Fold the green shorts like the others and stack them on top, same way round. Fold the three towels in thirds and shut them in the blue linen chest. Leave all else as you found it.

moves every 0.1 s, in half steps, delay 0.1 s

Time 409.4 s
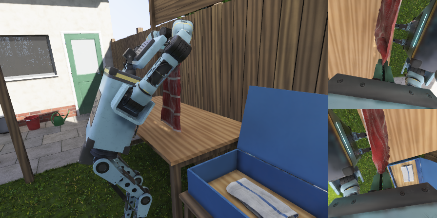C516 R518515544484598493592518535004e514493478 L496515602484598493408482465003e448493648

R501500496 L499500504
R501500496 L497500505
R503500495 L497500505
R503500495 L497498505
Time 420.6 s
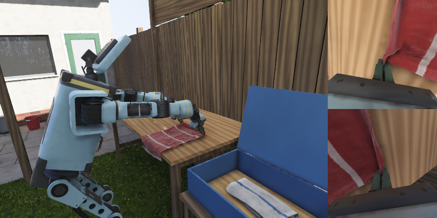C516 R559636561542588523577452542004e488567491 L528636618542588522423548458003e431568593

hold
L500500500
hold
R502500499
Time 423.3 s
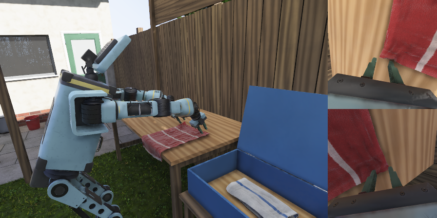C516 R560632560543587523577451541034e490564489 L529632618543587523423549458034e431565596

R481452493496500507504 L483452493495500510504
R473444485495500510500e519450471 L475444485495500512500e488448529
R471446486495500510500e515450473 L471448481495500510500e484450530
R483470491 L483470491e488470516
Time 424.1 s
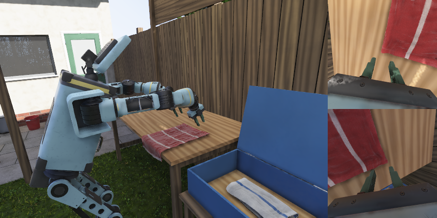C516 R554617558536591519580459543038e494553483 L523617615536591520420541456038e427552604

hold
R498500501
hold
R500500500
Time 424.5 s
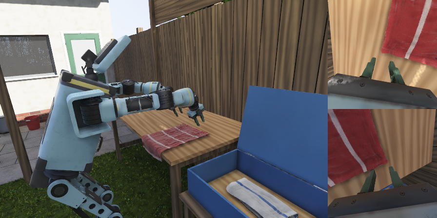C516 R554617558536591519580459543038e494552483 L523617615536591520420541456038e427552604

hold
hold
R473490485498500507500 L474490483497502505500
R443482469495500512500 L445480464495502510500
R432478462493500512500 L434476459495500512500
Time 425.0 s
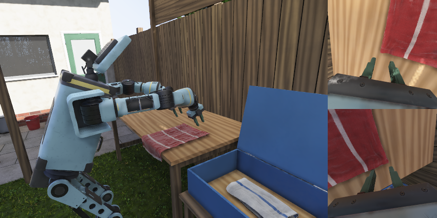C516 R552617557534592519581461544038e495551480 L521617613534592518419539456038e426551606

R432484460493500512500e512468450 L431484458493500512500e471464536
R432488462493498512500e510470451 L434490459493500512500e471466530
R432492460493498512500e508476456 L434490459494500514500e471474528
R429496459491500513500e506482458 L431494458494500514500e473480523
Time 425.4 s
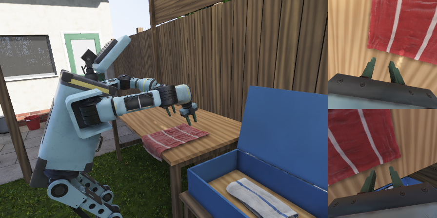C516 R537613548526595515584470546038e498544468 L507613604527595514416530455038e419542614

R429496459493500512500e505484461 L431496458491500513500e475482522
R427504459492500515500e504490465 L429502457492500515500e475486520
R427506459491500517500e503494468 L427506457493500517500e480490516
R425508460491500517500e502496470 L427510457491500517500e482494516
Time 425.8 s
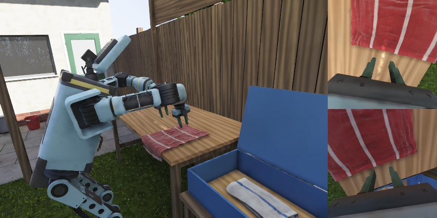C516 R521612539517598509586481547038e499541460 L491612595517598509414519453038e413539619

R422514457491500517500e502500472 L426516455491500517500e482500516
R422520457491500517500e502504472 L425518453491500517500e485500513
R429522459492500515500e502506479 L429520459492500515500
R457514475495500510500 L457512475495500510500
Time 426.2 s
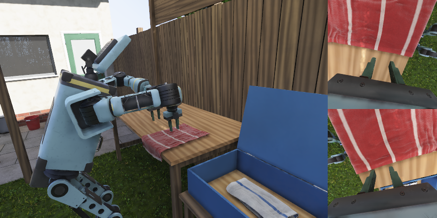C516 R505615530504600502588495548038e500541453 L475615585504600503412505452038e409538623

R485504492 L485504492
L499500498
hold
hold
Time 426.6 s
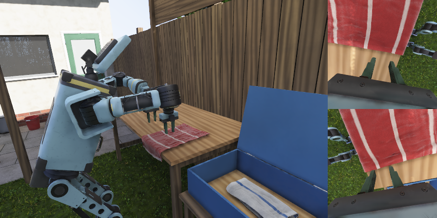C516 R499617527500600500588500548038e500541451 L469617582500600500412500452038e408538624

hold
L502500501
hold
hold
hold
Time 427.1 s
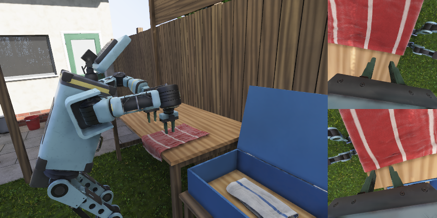C516 R499617527500600500588500548038e500541451 L469617582500600500412500452038e408538623

R505536494500496500500 L495536483500498500500
R508570491500492500500 L490568467500494500500
R508574491500490500500 L491572469500494500500
R507554496500492500500 L496556480500494500500
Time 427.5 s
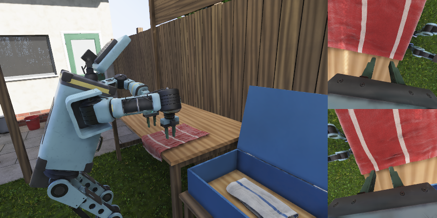C516 R500625526500600500586501550038e500546452 L468625578500600500413500450038e411543622

R503540497500496500500e500516506 L497542490e512518492
R499532498 L499530496
R500524500 L500522500
R500520500 L500520500
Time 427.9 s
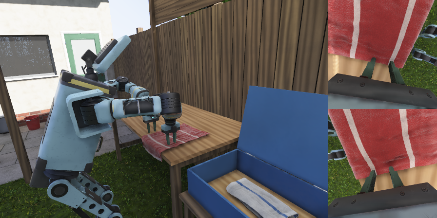C516 R501635525500600500584500554038e501550453 L468635575500600500414500448038e413547620

R500514500 L500514500
R500508500 L500508500
R500504500 L500504500
hold
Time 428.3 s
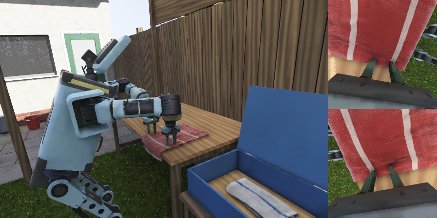C516 R501638525499600500584500554038e501552453 L467638575500600500414500448038e414550620

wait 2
R500500500 L500502500
R500504500 L500504500
R500508500 L500506500
R500508500 L500506500
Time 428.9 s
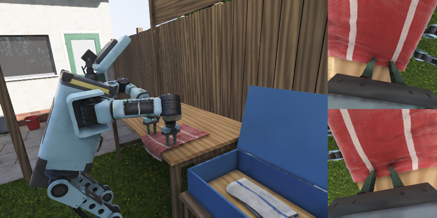C516 R501638525500600500584500554038e501553453 L467638575500600500414500448038e414550620

R500506500 L500508500
R500508500 L500508500
R500508500 L500508500
R500506500 L500506500
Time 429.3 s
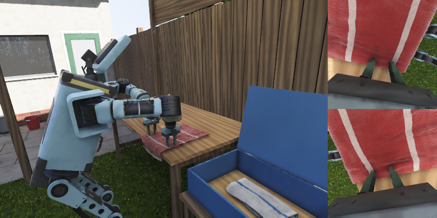C516 R501640525500600500584500554038e501554454 L467640575500600500414500448038e414551620

R500508500 L500506500
L500508500
hold
hold
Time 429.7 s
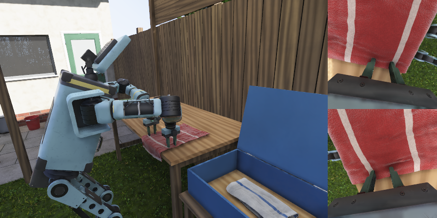C516 R501641525500600500584500554038e501554454 L467641575500600500414500448038e414552620

R500506500500500500494 L500506500500500500494
hold
hold
hold
R500506500500500500494 L500508500500500500495
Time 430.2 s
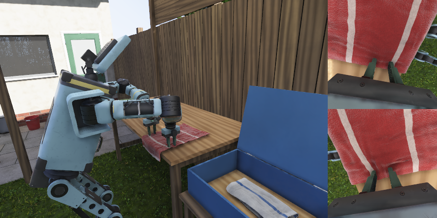C516 R501641525500600500584500554032e501554454 L468641575500600500414500448032e414552620

hold
L498506501
hold
R499508498498500501494 L501506502499500502494
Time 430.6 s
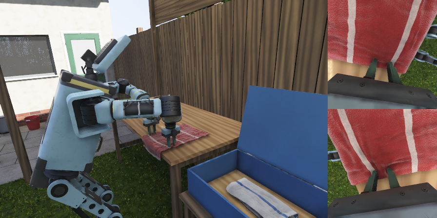C516 R501641525500600501584500554027e501554454 L468641575501600500414501448027e414552620

hold
R500506500
hold
R500506500500500500495 L499508502500500500494
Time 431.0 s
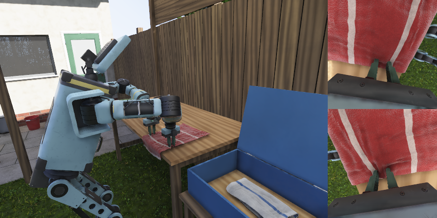C516 R501641525500600500584500554021e501554454 L468641575500600500414500448022e414552620

hold
L498506501
R499508498
R499508498501500502494 L501508502500498500494
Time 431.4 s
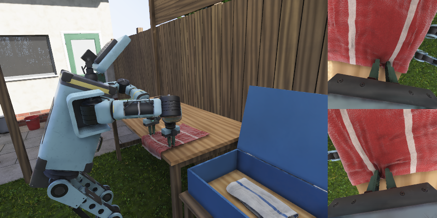C516 R501641525500600500584500554017e501554454 L468641575500600500414500448016e414552620

hold
R502506499 L498506501501500502500
hold
R502508499500500500496 L500508500500500500497
